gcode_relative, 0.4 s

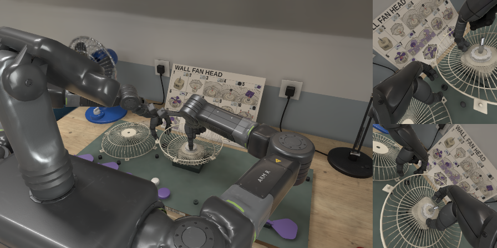R 543 1 116, 0 0 -100, 94 34 0, 54, tips 14 12 124, 24 82 125, 6 80 125, -10 41 60, -22 40 54. L 580 146 82, -5 -13 -99, -94 35 1, 40, tips 15 -19 124, 23 -73 125, 6 -73 125, -10 -40 66, -21 -39 59. Base. Camera -187 -304 714, 76 34 -55, 40 -92 -1

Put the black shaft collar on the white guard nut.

T1 G91 G1 X-5.1 Y-2.8 Z40.3 A0.0 B0.0 C1.4 S61.4
T1 M100 (thumb) -0.1 -3.0 0.3
T1 M100 (index) 0.1 2.8 0.2
T1 M100 (middle) 0.0 3.7 0.1
T1 M100 (ring) 0.2 -0.9 4.8
T1 M100 (little) -0.2 0.2 1.1
T2 G91 G1 X0.2 Y0.4 Z-1.3 A0.0 B0.0 C0.0 S24.6
T2 M100 (thumb) 1.0 -12.5 -3.0
T2 M100 (index) 0.0 9.2 -1.9
T2 M100 (middle) 0.0 8.9 -2.0
T2 M100 (ring) 0.1 -0.1 -2.0
T2 M100 (little) -0.3 0.0 -1.1
